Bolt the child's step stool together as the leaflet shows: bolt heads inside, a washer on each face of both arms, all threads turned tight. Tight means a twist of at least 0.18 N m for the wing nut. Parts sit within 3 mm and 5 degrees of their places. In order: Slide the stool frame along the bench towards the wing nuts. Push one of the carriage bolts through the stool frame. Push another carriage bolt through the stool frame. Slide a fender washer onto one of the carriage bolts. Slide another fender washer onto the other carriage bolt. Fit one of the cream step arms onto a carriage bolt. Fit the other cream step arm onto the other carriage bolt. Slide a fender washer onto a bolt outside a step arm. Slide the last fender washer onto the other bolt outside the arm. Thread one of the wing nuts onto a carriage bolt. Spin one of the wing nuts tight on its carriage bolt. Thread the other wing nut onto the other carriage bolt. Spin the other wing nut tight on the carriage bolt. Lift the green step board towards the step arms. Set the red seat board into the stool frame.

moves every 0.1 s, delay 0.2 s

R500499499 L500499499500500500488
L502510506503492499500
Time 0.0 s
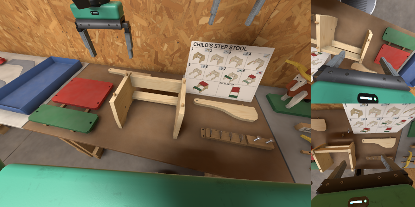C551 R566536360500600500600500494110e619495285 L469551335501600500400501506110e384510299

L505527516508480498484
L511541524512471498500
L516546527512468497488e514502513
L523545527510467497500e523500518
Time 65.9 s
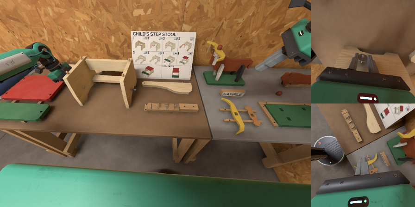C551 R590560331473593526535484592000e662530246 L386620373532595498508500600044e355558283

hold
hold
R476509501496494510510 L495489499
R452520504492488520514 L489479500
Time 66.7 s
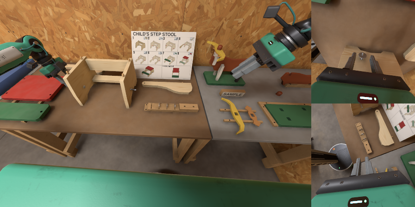C551 R569570334446584509521503598021e658530258 L379610374532595498508500600044e354555282

R453535512496492505500
R454536512498494501506
R455537512499495498500
R455538511500496495507e463492549
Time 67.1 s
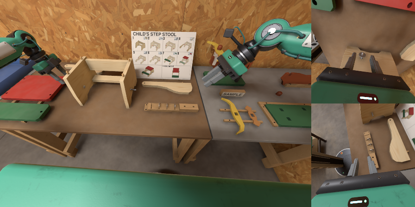C551 R549584339439579497509511599034e649529277 L377608374532595498508500600044e354555282

R455539511502497492500e456489549
R456539510503497490500e450487547
R458540508503498488500e444486545
R459541508504499486500e437485542
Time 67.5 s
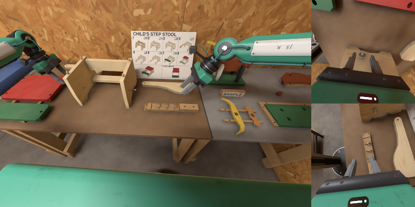C551 R531601344448585495505509599041e632525296 L377608374532595498508500600044e354555282

R461542506505500486500
R465541505505500487500
R479526502504500492500
R493509500
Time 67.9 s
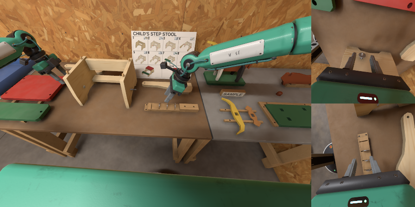C551 R515618347466594499505502600041e606519312 L377608373532595498508500600044e355555282

hold
hold
hold
hold
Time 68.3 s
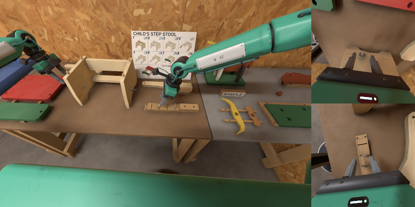C551 R513621348468595501505500600041e601519313 L377608373532595498508499600044e354555282

L500499499
hold
hold
hold
